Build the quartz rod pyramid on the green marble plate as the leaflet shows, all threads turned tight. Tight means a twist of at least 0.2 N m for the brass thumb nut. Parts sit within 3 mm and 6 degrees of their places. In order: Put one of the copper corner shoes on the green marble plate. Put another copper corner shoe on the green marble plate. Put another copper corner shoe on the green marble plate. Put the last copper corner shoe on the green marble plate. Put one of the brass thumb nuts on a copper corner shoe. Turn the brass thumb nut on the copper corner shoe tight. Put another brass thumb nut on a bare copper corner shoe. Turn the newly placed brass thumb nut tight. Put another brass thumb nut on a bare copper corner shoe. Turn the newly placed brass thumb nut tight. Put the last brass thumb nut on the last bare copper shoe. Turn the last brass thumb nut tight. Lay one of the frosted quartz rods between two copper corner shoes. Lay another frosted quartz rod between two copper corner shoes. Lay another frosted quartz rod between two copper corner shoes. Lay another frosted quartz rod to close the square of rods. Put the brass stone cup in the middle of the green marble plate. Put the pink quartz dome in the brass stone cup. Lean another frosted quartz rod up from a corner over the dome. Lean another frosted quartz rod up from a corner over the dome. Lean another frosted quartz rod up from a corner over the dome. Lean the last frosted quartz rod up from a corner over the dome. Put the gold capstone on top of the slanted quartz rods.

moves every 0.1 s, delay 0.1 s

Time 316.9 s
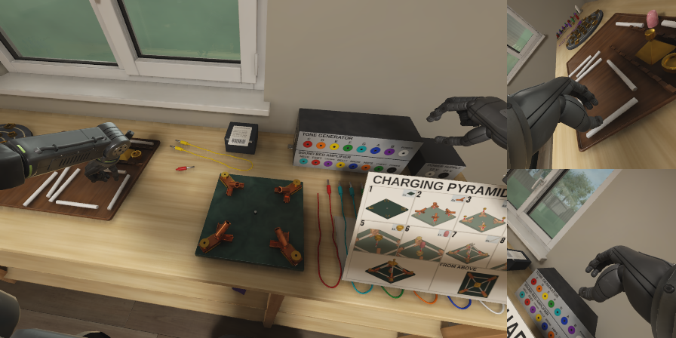C549 R589570333481577561478436573028t513519605i520559605m505560605r492534555l482533550e632557220 L386644363501600500600499493019t512477604i520445605m505444605r492466555l482467550e395565294 E508548

hold
hold
hold
hold
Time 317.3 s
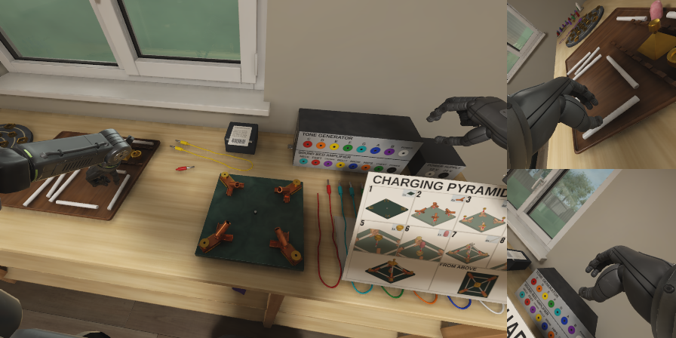C549 R589570333481577561478436573028t513519605i520559605m505560605r492534555l482533550e632557220 L385647362500600500600500493019t512477604i520445605m505444605r492466555l482467550e396567294 E508548

hold
hold
hold
L501500499
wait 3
L501507499
L501515498e507505506
L501523499
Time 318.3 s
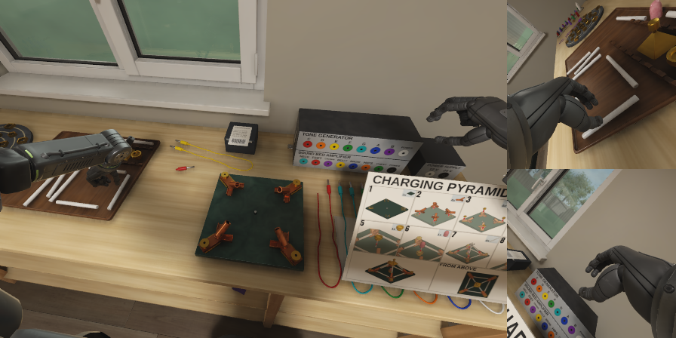C549 R589570333481577561478436573028t513519605i520559605m505560605r492534555l482533550e632557220 L386648362500600500600500493019t512477604i520445605m505444605r492466555l482467550e396568295 E508548

L501526499
L500523499
L500518499t500497500i500503500m500502500
L500511499t500495500i500505500m500504500
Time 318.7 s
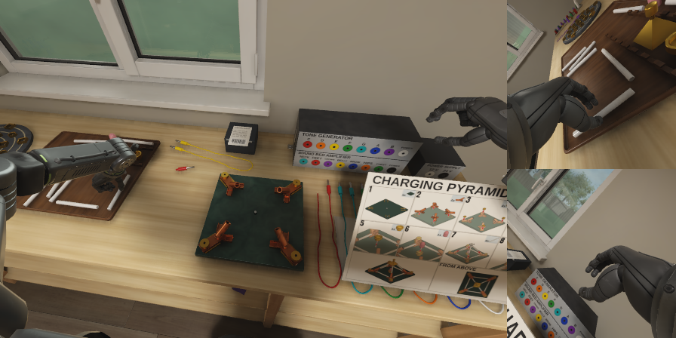C549 R589570333481577561478436573028t513519605i520559605m505560605r492534555l482533550e632557220 L386656362500600500600500493019t512477604i520445605m505444605r492466555l482467550e399572297 E508548

L500506499m500504500
Lt500495500i500505500m500505500
Lt500496500i500505500m500505500
Lt500495500i500505500
